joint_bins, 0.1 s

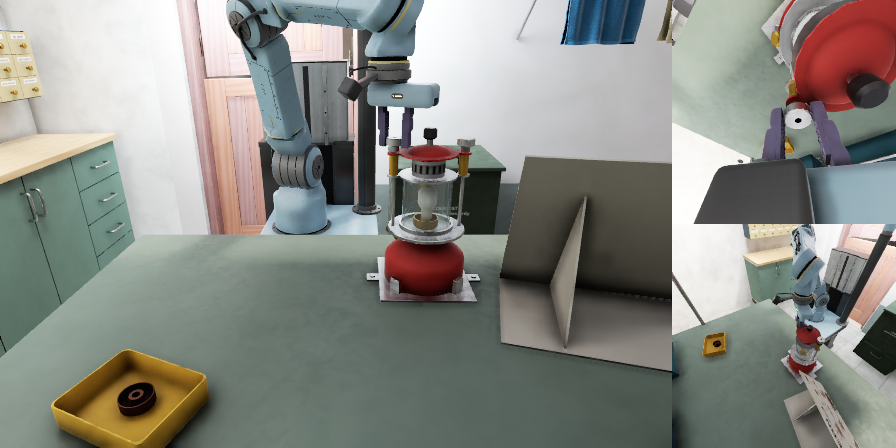R joints 19 27 69 88 -56 99 -132, 473 216 258, 1 0 -100, 45 89 0, 27. Torso joints 391. Base. Camera 1184 180 405, -92 -7 -39, -6 100 -3

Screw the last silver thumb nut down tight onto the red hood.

125 126 124 128 131 127 161 53 128 128 128 128
